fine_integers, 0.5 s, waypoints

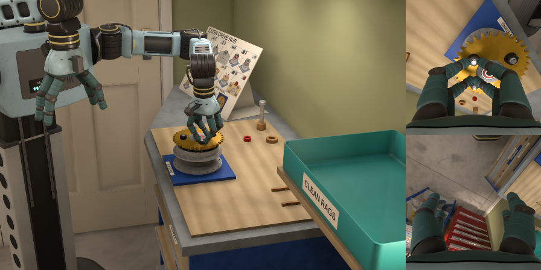R 560 -191 372, 0 0 -100, 0 100 0, 112, tips 19 -66 131, 19 66 131, -19 66 131, -19 -66 131. L 481 281 134, -2 7 -100, -98 -22 0, 11, tips 19 14 130, 19 -13 131, -19 -5 128, -19 6 128. Base. Camera 1507 -717 785, -66 63 -41, 69 72 0
56023,-19069,37221,6,-31406,34,11170,1858,-6586,13115,1857,6571,13121,-1857,6571,13121,-1857,-6571,13121,48108,28125,13432,-24171,19380,835,1074,1898,1408,13034,1857,-1285,13058,-1857,-499,12783,-1857,553,12764,0,0,0

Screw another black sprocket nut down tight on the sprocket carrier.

56074,-19133,37176,1,-31395,14,11170,1858,-6583,13116,1857,6567,13122,-1857,6567,13122,-1857,-6567,13122,49239,27955,13343,-17450,25466,706,0,1887,-305,12269,1857,1339,11681,-1857,1153,11793,-1857,-1186,11715,-7,9,3
